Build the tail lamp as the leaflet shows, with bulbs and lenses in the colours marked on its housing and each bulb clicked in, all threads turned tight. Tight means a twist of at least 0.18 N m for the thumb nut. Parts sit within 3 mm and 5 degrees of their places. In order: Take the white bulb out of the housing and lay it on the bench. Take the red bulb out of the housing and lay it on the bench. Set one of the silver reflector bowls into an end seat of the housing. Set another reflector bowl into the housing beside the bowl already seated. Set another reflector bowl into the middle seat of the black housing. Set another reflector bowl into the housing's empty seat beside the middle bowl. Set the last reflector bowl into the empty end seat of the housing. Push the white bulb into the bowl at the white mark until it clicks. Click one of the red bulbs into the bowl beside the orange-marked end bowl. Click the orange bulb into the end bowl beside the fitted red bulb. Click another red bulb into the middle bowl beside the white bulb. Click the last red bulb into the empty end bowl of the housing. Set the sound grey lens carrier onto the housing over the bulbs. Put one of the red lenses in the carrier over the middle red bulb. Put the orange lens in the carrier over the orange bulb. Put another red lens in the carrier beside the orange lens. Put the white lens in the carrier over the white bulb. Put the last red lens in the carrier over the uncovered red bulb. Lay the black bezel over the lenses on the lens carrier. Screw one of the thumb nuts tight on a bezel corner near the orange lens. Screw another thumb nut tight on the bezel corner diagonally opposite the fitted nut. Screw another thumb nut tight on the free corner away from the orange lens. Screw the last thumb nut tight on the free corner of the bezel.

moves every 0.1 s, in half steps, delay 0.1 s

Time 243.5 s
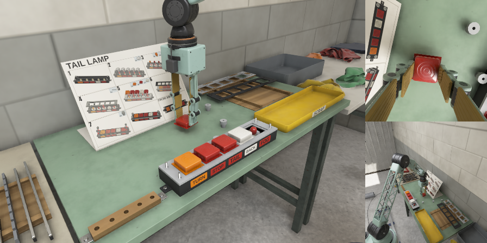C528 R498593443499600501575501434053e583429410

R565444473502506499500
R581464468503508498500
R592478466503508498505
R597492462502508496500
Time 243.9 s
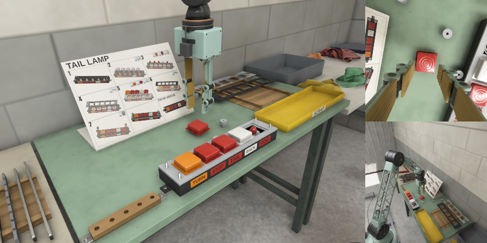C528 R512583437498600503572504430049e598418403

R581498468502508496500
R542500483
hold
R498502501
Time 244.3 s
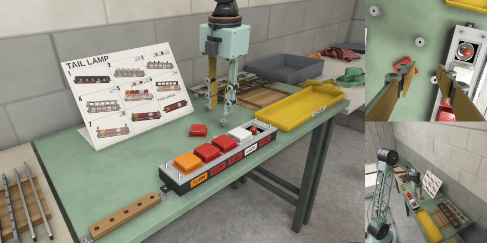C528 R526582432498600505569505427049e605414399

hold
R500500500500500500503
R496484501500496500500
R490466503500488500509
